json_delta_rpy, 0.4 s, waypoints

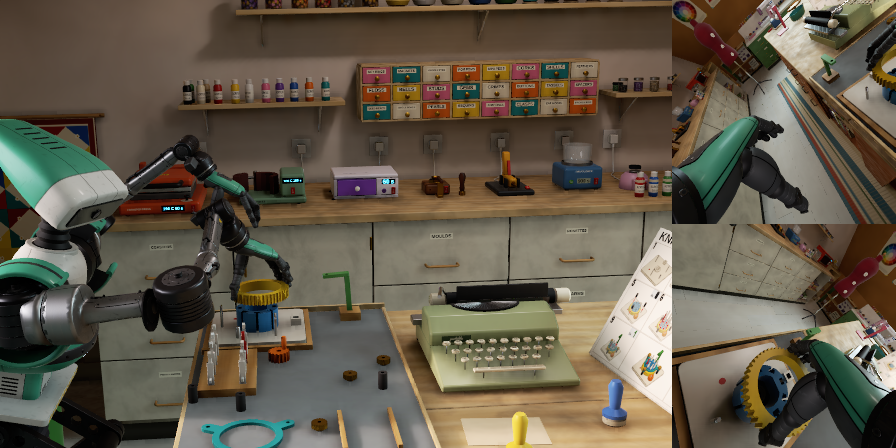R 485 141 116, 4 3 -100, 80 60 5, 96, tips 15 -19 119, 22 113 120, 4 113 123, -12 109 121, -28 103 103. L 418 431 200, 0 -1 -100, -100 0 0, 96, tips 15 12 123, 21 -106 124, 4 -106 125, -13 -107 122, -28 -104 102. Base. Camera 527 -1713 701, 7 97 -23, 100 -8 -2

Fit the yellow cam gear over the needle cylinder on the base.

{"right": {"position": {"x": -8.0, "y": 2.5, "z": -19.3}, "rotation": {"roll": -0.6, "pitch": 0.2, "yaw": -0.2}, "thumb": {"thumb_x": -2.6, "thumb_y": 7.6, "thumb_z": 1.9}, "index": {"index_x": -0.6, "index_y": -9.0, "index_z": 3.2}, "middle": {"middle_x": -0.4, "middle_y": -6.1, "middle_z": 1.1}, "ring": {"ring_x": 0.1, "ring_y": -3.4, "ring_z": 1.0}, "little": {"little_x": 0.0, "little_y": -0.2, "little_z": 0.2}}, "left": {"position": {"x": 0.6, "y": -0.1, "z": 0.3}}, "base": {"forward": 0.0, "left": 0.1, "turn_left": 0.0}}
